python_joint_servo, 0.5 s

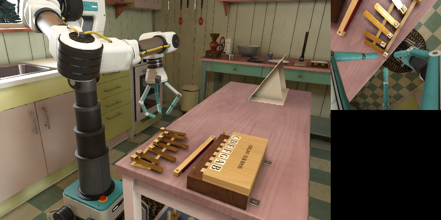R joints 68 27 -84 115 -118 93 81, 390 5 71, 14 0 -99, -99 -7 -14, 51, tips 0 -31 172, 28 16 178, -28 16 178. Torso joints 411. Base. Camera 804 -779 438, -42 84 -35, 89 45 1
arm.servo_j([1.195, 0.477, -1.471, 2.000, -2.057, 1.627, 1.410])
arm.gripper.move(0.051)
arm.move_thumb(0.000, -0.031, 0.172)
arm.move_index(0.028, 0.016, 0.178)
arm.move_middle(-0.028, 0.016, 0.178)
torso.move(0.411)
base.move(0.000, 0.000, 0.000)

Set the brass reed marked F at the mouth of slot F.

arm.servo_j([1.169, 0.462, -1.489, 1.977, -2.097, 1.597, 1.404])
arm.gripper.move(0.032)
arm.move_thumb(0.000, -0.022, 0.166)
arm.move_index(0.019, 0.011, 0.166)
arm.move_middle(-0.019, 0.011, 0.166)
